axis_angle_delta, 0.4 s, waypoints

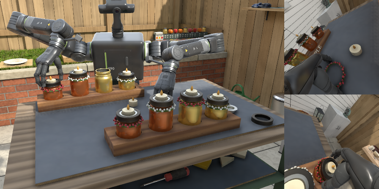R 499 -246 980, 1 -1 -100, 88 -48 2, 85, tips 15 -3 124, 24 97 125, 6 97 125, -10 40 65, -21 39 58. L 530 203 882, 2 -1 -100, -92 39 -2, 96, tips 15 13 123, 24 -106 124, 6 -106 125, -10 -40 67, -21 -39 60. Base. Camera 1468 107 1290, -93 2 -36, 2 100 0

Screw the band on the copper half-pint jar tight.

right position: 0.0 -0.1 0.0; rotation: 0.00 0.00 1.00 46.4; gripper: 8.6; thumb: 0.0 -0.1 0.0; index: 0.0 0.1 0.0; middle: 0.0 0.0 0.0; ring: 0.0 0.0 0.1; little: 0.0 0.0 0.1
left position: 0.0 -0.1 -0.1; rotation: 0.07 0.92 -0.39 0.3; thumb: 0.0 -0.1 0.1; index: 0.0 0.0 0.0; middle: 0.0 0.0 0.0; ring: 0.0 0.0 0.0; little: 0.0 0.0 0.0
base: 0.0 0.0 0.0
